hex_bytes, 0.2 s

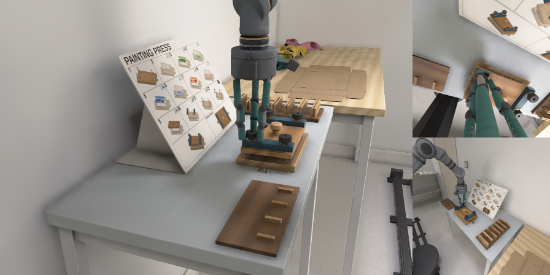R 100 337 861, 0 100 0, -70 0 71, 34. Base. Camera 416, -1 37 93, 100 2 0

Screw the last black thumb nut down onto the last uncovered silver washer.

7FC8058017FA7FDB8AFFB800800800
